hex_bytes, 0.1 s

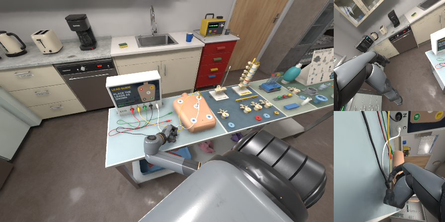R 54 650 388, 71 70 10, 2 -16 99, 9, tips 17 28 107, 26 64 109, 6 43 75, -13 41 66. L -515 64 130, 0 100 0, 58 0 -81, 96, tips 17 13 122, 29 -106 123, 6 -107 125, -18 -107 121. Base. Head -36 47. Camera 662, 0 74 68, 100 0 0

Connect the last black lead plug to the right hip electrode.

8068048048097FE80AE71800800800800800800800800800800800800800800800800800800000800800800800800800800800800800800800800800800800800
